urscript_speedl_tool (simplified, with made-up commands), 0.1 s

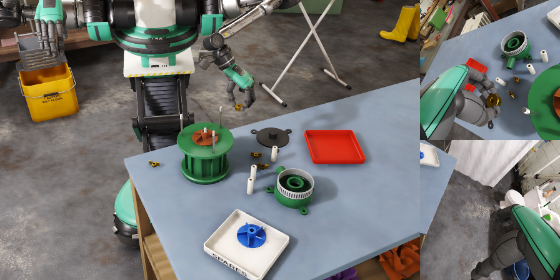R -436 542 1164, 0 100 0, 14 0 -99, 96, tips 15 -12 123, 21 106 124, 4 106 125, -13 107 122, -28 104 102. L 102 757 1165, 0 100 1, -90 0 44, 19, tips 15 -29 124, 24 -62 125, 6 -62 125, -10 -43 56, -22 -42 51. Base. Camera 1782, 0 61 79, 100 -1 0

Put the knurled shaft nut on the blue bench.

right: speedl(in_tool([0.000, 0.000, 0.000, 0.00, 0.00, 0.00]), a=5)
right: rq_move(0)
right: set_thumb([0.000, 0.000, 0.000])
right: set_index([0.000, 0.000, 0.000])
right: set_middle([0.000, 0.000, 0.000])
right: set_ring([0.000, 0.000, 0.000])
right: set_little([0.000, 0.000, 0.000])
left: speedl(in_tool([-0.044, -0.018, 0.108, 0.00, 0.00, 0.65]), a=5)
left: rq_move(244)
left: set_thumb([0.000, 0.000, 0.000])
left: set_index([0.000, 0.000, 0.000])
left: set_middle([0.000, 0.000, 0.000])
left: set_ring([0.000, 0.000, 0.000])
left: set_little([0.000, 0.000, 0.000])
set_base([0.000, 0.000, 0.00])
